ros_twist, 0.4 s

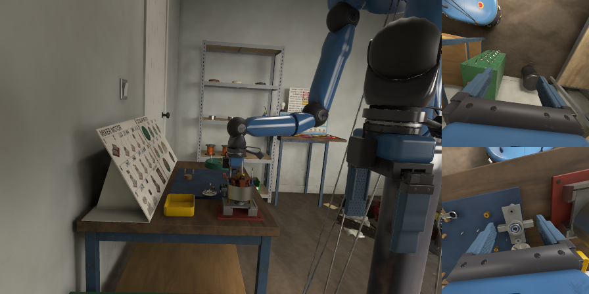R 455 -120 38, 0 0 -100, 1 100 0, 86. L 346 510 201, 0 0 -100, 0 100 0, 94. Base. Camera 589 849 350, -8 -98 -16, -100 7 6

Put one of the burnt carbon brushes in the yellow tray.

right_twist: {linear: {x: -0.001, y: 0.010, z: 0.127}, angular: {x: 0.00, y: 0.00, z: 0.15}}
right_gripper: {position: 0.046}
left_twist: {linear: {x: 0.000, y: 0.000, z: 0.000}, angular: {x: 0.00, y: 0.00, z: 0.00}}
left_gripper: {position: 0.094}
cmd_vel: {linear: {x: 0.000, y: 0.000}, angular: {z: 0.000}}
